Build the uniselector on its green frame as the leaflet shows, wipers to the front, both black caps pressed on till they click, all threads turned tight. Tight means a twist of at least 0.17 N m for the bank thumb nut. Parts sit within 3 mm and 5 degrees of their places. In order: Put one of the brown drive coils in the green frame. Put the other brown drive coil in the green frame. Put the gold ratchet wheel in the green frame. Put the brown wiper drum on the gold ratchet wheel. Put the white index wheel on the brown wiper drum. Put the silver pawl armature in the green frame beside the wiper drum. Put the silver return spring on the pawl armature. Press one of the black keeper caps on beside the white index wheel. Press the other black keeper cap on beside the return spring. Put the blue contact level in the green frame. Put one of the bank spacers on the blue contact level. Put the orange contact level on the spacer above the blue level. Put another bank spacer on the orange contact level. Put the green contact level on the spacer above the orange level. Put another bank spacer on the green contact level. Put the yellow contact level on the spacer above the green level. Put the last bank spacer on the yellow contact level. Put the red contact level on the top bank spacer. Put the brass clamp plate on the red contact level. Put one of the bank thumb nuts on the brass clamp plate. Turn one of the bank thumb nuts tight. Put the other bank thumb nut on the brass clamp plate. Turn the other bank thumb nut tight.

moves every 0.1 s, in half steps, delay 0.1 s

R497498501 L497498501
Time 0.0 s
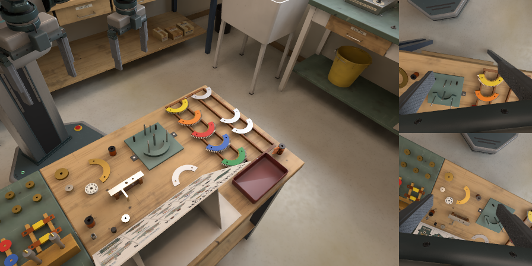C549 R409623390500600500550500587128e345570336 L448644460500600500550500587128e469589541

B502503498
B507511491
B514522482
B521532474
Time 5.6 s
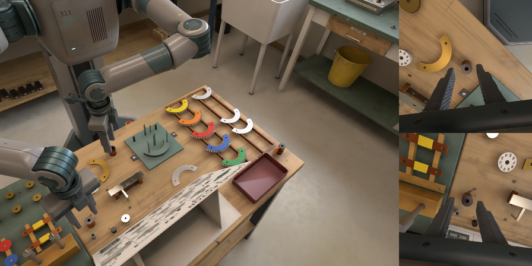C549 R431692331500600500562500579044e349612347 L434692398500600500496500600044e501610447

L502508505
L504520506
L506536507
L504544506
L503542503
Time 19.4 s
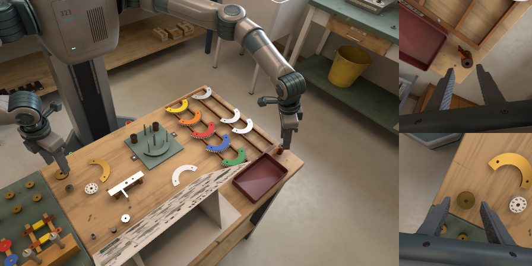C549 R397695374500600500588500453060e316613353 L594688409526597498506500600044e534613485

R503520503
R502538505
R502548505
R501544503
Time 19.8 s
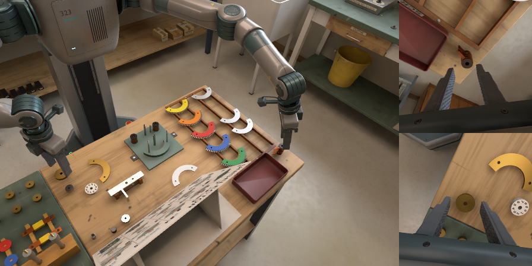C549 R397700375500600500588500453060e317616352 L594688409526597498506500600044e534613485

R501534503
hold
hold
hold
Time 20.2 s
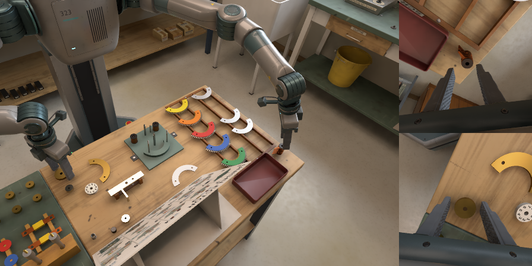C549 R398704375500600500588500453060e318618352 L594688409526597498506500600044e534613485

hold
R499498502500500500474
hold
hold
hold
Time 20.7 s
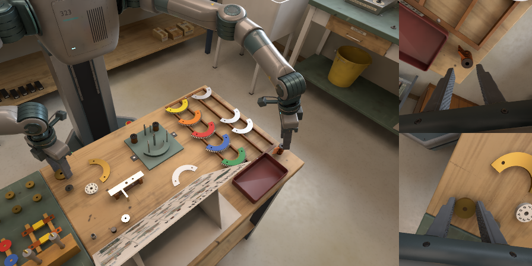C549 R398704375500600500588500453043e318618352 L594688409526597498506500600044e534613485

R499490502e505488498
R499474502
R503452503
R507432505
R530424518500492500500
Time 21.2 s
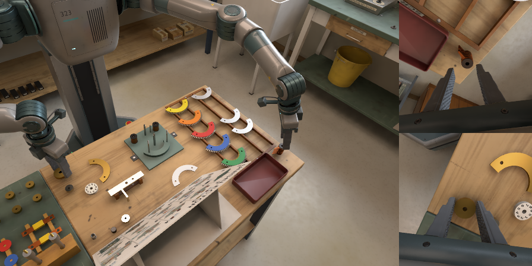C549 R398700375500600500588500453043e317615352 L594688409526597498506500600044e534613485

R566428535500478500500
R604438554500458500500
R631448566499440502500e669464471
R645454574500428500500e686466482
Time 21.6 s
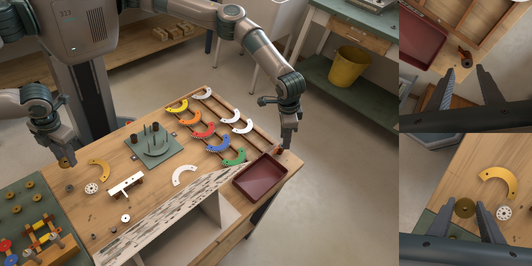C549 R409689380500600500594500467043e335609348 L594688409526597498506500600044e534613485

R650458578498420499500e690470494
R651462580501416498500e690476511
R651464580501412498500e683478524
R652468578501414498500e678484537
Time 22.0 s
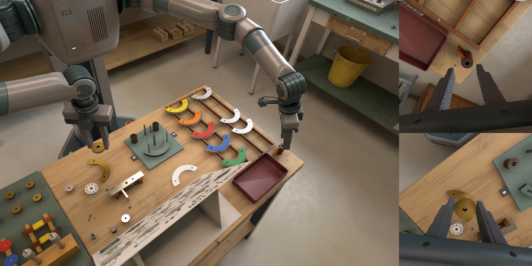C549 R434682393499600500599501512043e367604349 L594688409526597498506500600044e534613485

R655472577501418498500e670488547
R644486573499428497500
R629500567499442497500
R598516552499458497500
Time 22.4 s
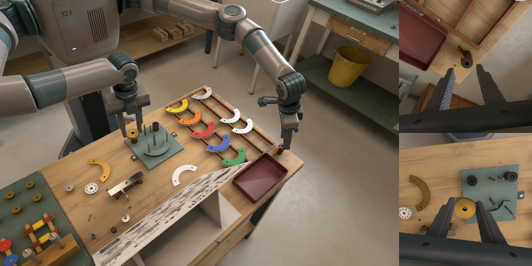C549 R460678405499600500583501555043e394603358 L594688410526597498506500600044e534613485

R561526531501476498500
R527526512
R507518503
hold
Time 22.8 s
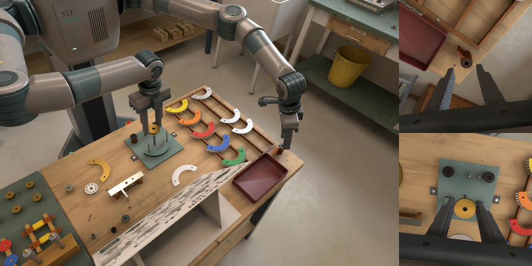C549 R470682411500600500574500567043e402606361 L594688410526597498506500600044e534613485

hold
hold
hold
hold
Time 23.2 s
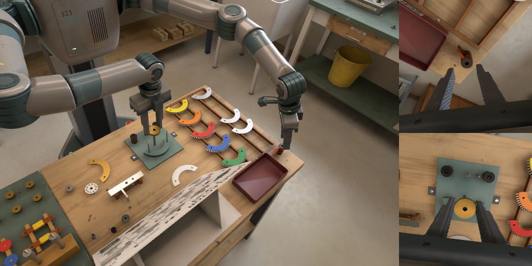C549 R471683411500600500574500567043e402606361 L594688410526597498506500600044e534613485

R496498499
R494498498
hold
hold
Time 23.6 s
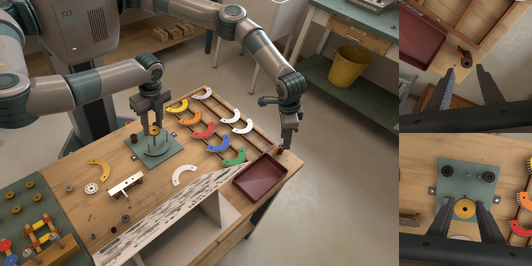C549 R470683411500600500575500567043e402606361 L594688410526597498506500600044e534613485

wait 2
R497498501
R497502501
R497506501
R497510501
R497510501
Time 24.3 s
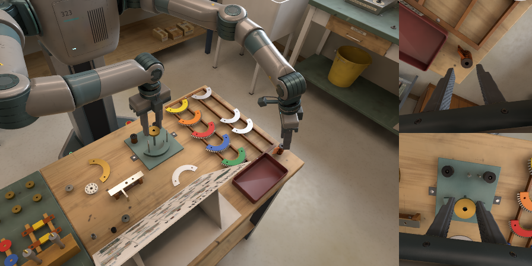C549 R470684411500600500575500567043e402607361 L594688410526597498506500600044e534613485

R497510501
R497510501
R497510501
R497510501
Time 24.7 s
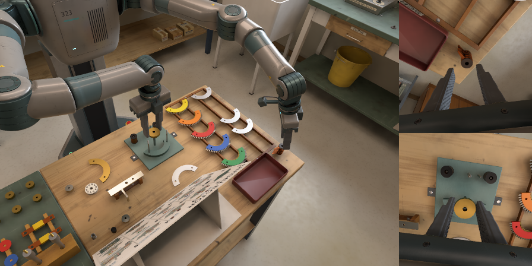C549 R470686411500600500575500567043e402608361 L594688410526597498506500600044e534613485

R497510501
hold
R498504499
hold
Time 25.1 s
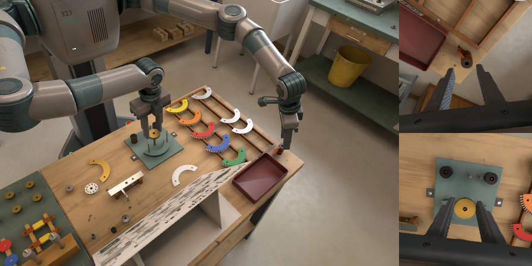C549 R470688411500600500575500567043e402609361 L594688410526597498506500600044e534613485

hold
hold
R496508500 L496508505500492500500
R496520500 L497520507500486500500
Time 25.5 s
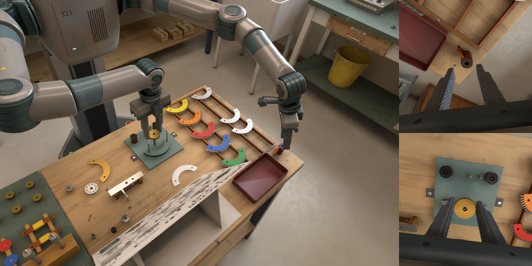C549 R470688411500600500575500567043e402610361 L594688410526597498506500600044e534613485

R497538501 L497540507502484501500
R497550501 L497550507500486500500
R497556501 L496548505500490500500
R497554501 L496536505
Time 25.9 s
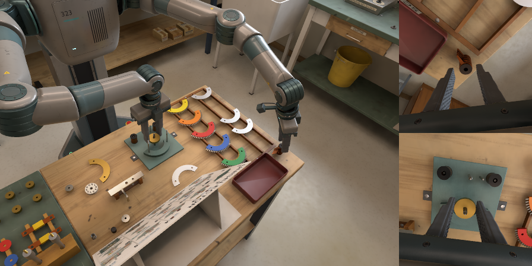C549 R470696411500600500575500567043e402615361 L594696411526597501497500600044e533618483

R497542501 L495518502
R497528501
hold
R497504501
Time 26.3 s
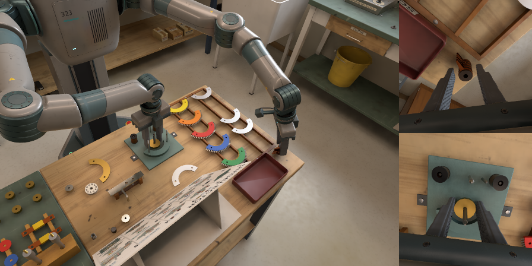C549 R470702411500600500575500567043e403619361 L594699411526597501496500600044e533619482

hold
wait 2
R498500499500500500510 L497496501500500500473
hold
hold
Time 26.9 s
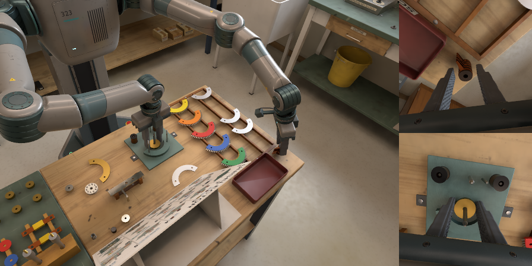C549 R470703411500600500575500567053e403619361 L594699411526597501496500600025e532619482

R497498501
R497490501 L497488503
R497476501 L497474503501500498492
R497450501e501464498 L493450502
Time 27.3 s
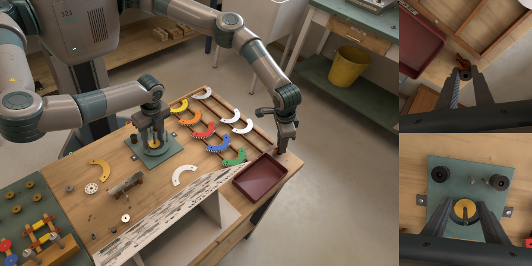C549 R470702410500600500574500567053e402618361 L594698411526597501496500600023e533619482

R496420499498504499500 L487424501
R488396491498512499503 L463412501500506500500
R477386476500522500500 L431418502499514502500
R462390460500532500500 L397436502499522502500
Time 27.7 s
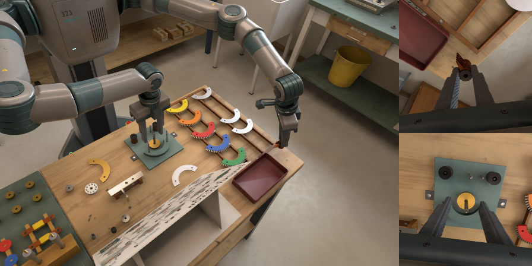C549 R469687409500600499578500562056e400608360 L590685411526596500499500600023e535610488

R438416432500542500500 L367450501499532502500
R415450406500550500500 L346460500502540501500
R398488389502554501500e366496452 L335466500502546501500e512464541
R392514383502558501500e360508458 L328472498502550501500
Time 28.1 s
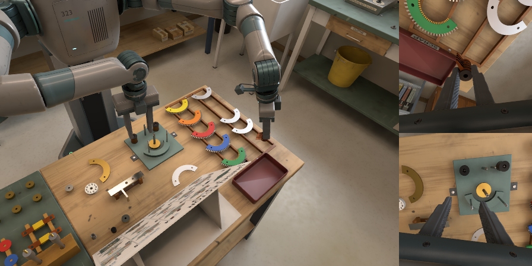C549 R457676396500600500592500540056e383602353 L567678410526596495520500598023e539603498

R392532383500558500500 L327476499501554503500
R394542383500558500500 L327480499501556503500
R397548387499554502500 L329480500501558503500
R401554393499550502500 L327482499501558503500e493482485
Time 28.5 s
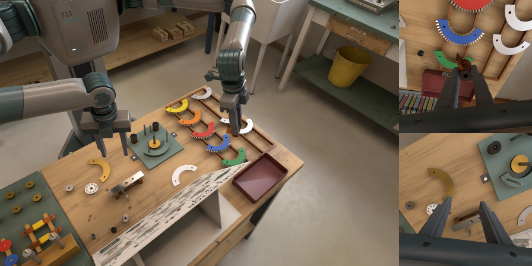C549 R440683376501600500600499507056e359606348 L539675410524596487549500587023e540599501

R414554406499540502500 L325484499501558503500e489484472
R429552422498530499500 L325486499501558503500e485484465
R451544448498518499500 L327490501501556503500e481488454
R473534471 L327492501501554503500
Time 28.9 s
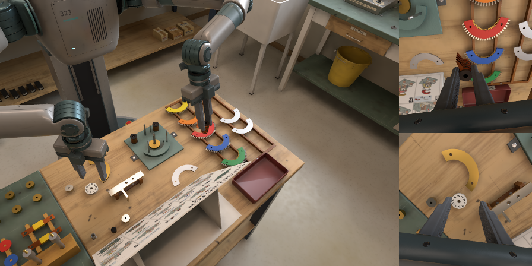C549 R427692361501600500599500487056e344611348 L510672409518596481575500567023e538596497

R487518489 L328496502501550503500
R494508498 L333502501499546502500
L350512501499536502500
L375522502499528502500
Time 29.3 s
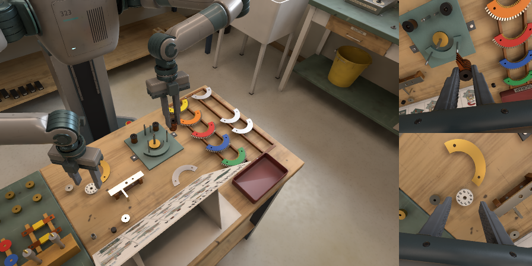C549 R425694360500600500599500486056e342612348 L483672409512597477590500544023e532595485

L418530503
L454530504
L481520506
L494508504
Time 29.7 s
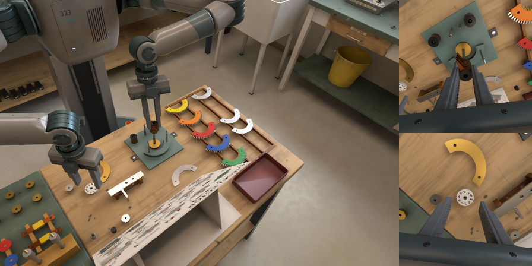C549 R425694360500600500599500486056e342612348 L472677409510597476592500538023e529598479

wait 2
L499498502
hold
R501498503
R503498503 L503500503
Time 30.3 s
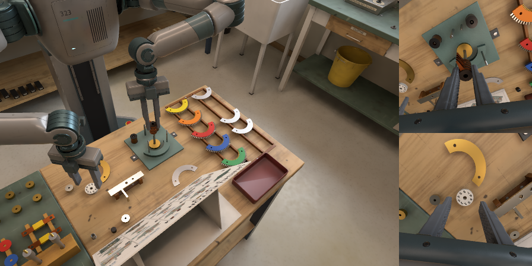C549 R425694360500600500599500486056e342612348 L471678409510597476592500538023e529598479

hold
R503496503
hold
hold
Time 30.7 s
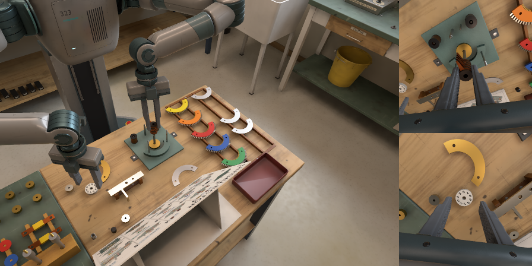C549 R426694360500600500599500486056e343612348 L472678409509597476592500538023e529599479

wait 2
L501502503
L501506503
L502510501
L500510500
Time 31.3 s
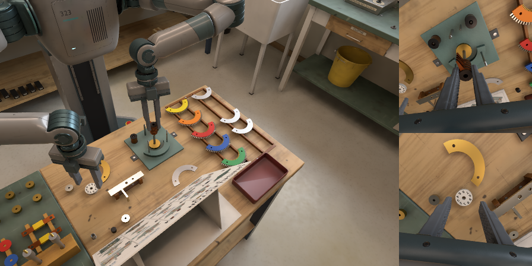C549 R426694360500600500599500486056e343612348 L472679409509597476592500538023e529599479

L499510502
L499510502e499502497
L499510502
L499508502
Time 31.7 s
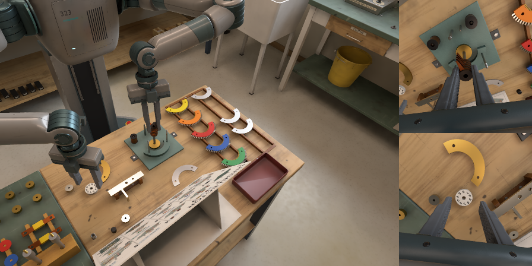C549 R426694360500600500599500486056e343612348 L472681409510597476592500538023e529600478

L499508504
L500508504
hold
L501498503
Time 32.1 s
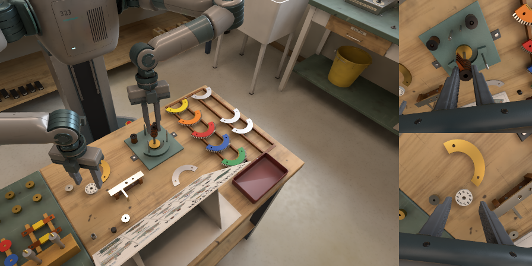C549 R426694360501600500599499486056e343612348 L472682409510596476592500538023e529600478

hold
hold
hold
L499498504
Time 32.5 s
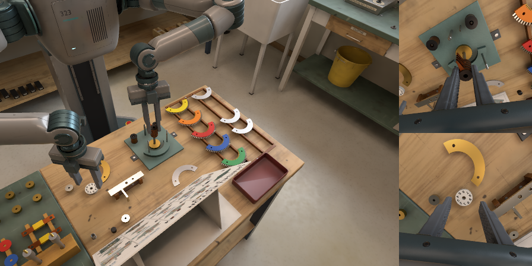C549 R426694360500600500599500486056e343612348 L472682409509597476592500538023e529600478

hold
hold
L498500506
L496500505
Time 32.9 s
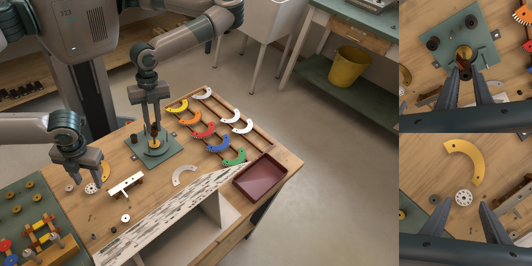C549 R426694360500600500599500486056e343612348 L472682409510597476592500538023e529600478

L497502503
L498502499
L499504497500500500500
L501504498
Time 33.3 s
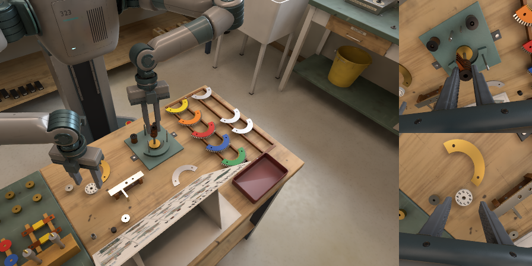C549 R426694360500600500599500486056e343612348 L472682409510597476592500538023e529601478

L503504499
L504502500
L504498501
L505498504
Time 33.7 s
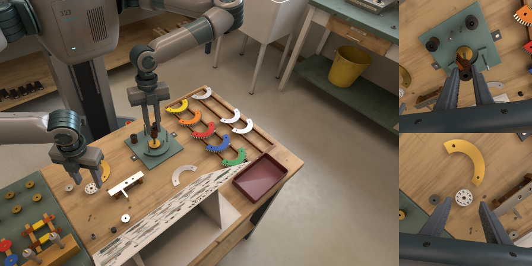C549 R426694360501600500599499486056e343612348 L472683409509597477592500538023e529601478

L502500505
hold
L499500502
L500500500
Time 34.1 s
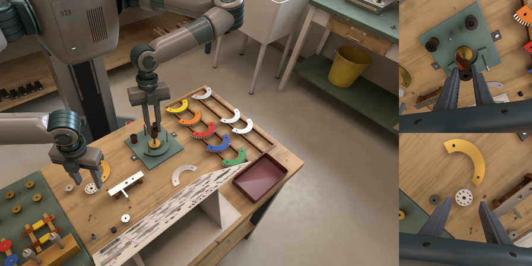C549 R426694360500600500599500486056e343612348 L472683409510597476592500538023e529601478

hold
L500500500
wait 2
R499510504 L499512502
R497522503 L499526502
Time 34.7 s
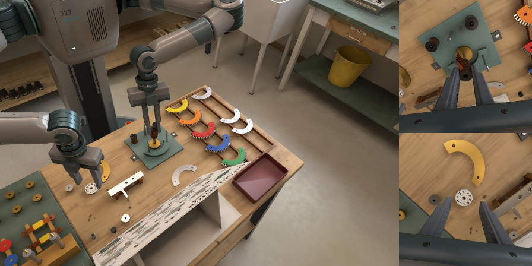C549 R426694360500600500599499486056e343612348 L472684409510597476592500538023e529602478

R496538505 L499546502
R496548505 L501556503
R498544506 L501550503
R499534504 L501538503
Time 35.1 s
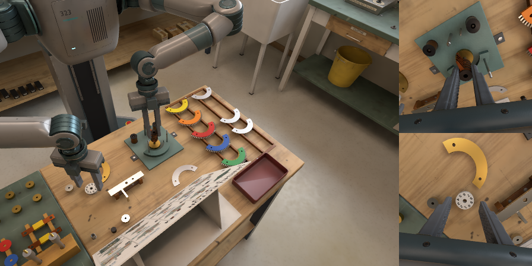C549 R425701360500600500599500486056e343616348 L472691409510597476592500538023e529608477

R499518502
R499508502 L499508502
hold
hold
